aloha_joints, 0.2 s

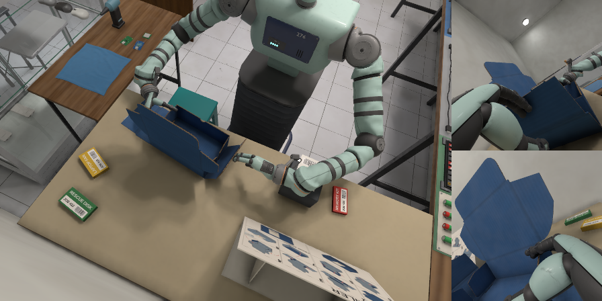R joints 11 45 -1 96 133 -49 18, 501 -259 74, 7 98 -19, 99 -6 8, 80, tips 16 -7 104, 18 84 106, 6 88 105. L joints 49 43 -38 85 145 -56 -46, 525 54 94, -5 -70 -71, -28 69 -66, 44, tips 13 -11 104, 18 -68 105, 4 -68 105. Torso joints 230. Base. Camera 929 127 905, -45 -15 -88, -47 88 9
[0.857, 0.752, -0.658, 1.481, 2.523, -0.980, -0.797, 0.54, 0.013, -0.011, 0.104, 0.018, -0.068, 0.105, 0.004, -0.068, 0.105, 0.188, 0.783, -0.020, 1.680, 2.314, -0.850, 0.308, 0.99, 0.016, -0.007, 0.104, 0.018, 0.084, 0.106, 0.006, 0.088, 0.105, 0.230, 0.000, 0.000, 0.000]

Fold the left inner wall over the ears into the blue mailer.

[0.903, 0.698, -0.677, 1.484, 2.483, -0.945, -0.792, 0.55, 0.013, -0.011, 0.104, 0.018, -0.068, 0.105, 0.004, -0.068, 0.105, 0.189, 0.782, -0.022, 1.674, 2.314, -0.854, 0.306, 0.99, 0.013, -0.007, 0.104, 0.018, 0.086, 0.105, 0.003, 0.086, 0.106, 0.229, 0.000, 0.000, 0.000]
